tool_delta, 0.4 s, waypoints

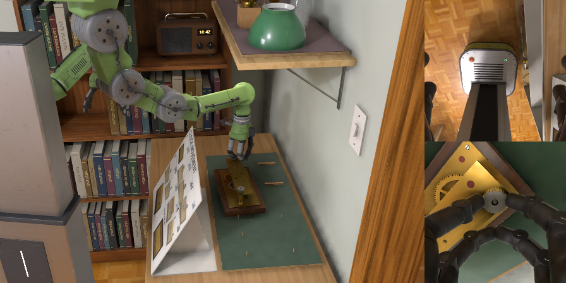R 103 875 1418, 0 100 0, 56 0 83, 19, tips 19 -17 146, 18 17 147, -18 6 143, -18 -6 143. L -399 725 1520, 0 100 0, 99 0 -11, 126, tips 18 74 147, 18 -74 147, -18 -74 147, -18 74 147. Base. Camera 983, 0 50 87, 100 0 0

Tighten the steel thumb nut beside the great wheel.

R502492501500500551486t500499500i500499500m500499500r500501500 L500501500500500500500 B500500500
